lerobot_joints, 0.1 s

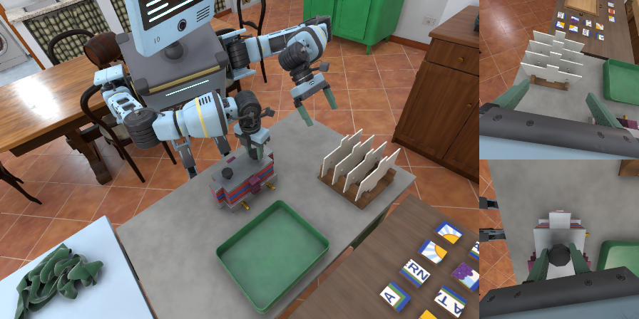R joints 126 -7 -91 73 99 -90 -38, 469 121 140, -1 1 -100, 88 47 0, 38. L joints 140 74 -96 130 66 -83 -110, 504 363 232, 63 16 -76, 25 -97 1, 110. Torso joints 390. Base. Camera 1068 -93 810, -66 17 -73, 39 91 -14
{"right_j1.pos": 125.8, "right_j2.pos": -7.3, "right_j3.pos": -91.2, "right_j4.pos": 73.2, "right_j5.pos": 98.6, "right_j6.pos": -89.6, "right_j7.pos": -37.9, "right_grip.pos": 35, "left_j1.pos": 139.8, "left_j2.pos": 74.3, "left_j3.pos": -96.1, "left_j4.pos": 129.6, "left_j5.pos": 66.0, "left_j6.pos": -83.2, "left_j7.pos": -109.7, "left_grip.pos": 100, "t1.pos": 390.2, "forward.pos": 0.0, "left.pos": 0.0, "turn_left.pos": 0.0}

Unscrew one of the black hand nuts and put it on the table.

{"right_j1.pos": 125.5, "right_j2.pos": -6.8, "right_j3.pos": -89.9, "right_j4.pos": 73.6, "right_j5.pos": 97.1, "right_j6.pos": -91.0, "right_j7.pos": -65.3, "right_grip.pos": 26, "left_j1.pos": 140.0, "left_j2.pos": 74.1, "left_j3.pos": -95.9, "left_j4.pos": 129.6, "left_j5.pos": 66.2, "left_j6.pos": -83.4, "left_j7.pos": -109.6, "left_grip.pos": 100, "t1.pos": 388.9, "forward.pos": 0.0, "left.pos": 0.0, "turn_left.pos": 0.0}
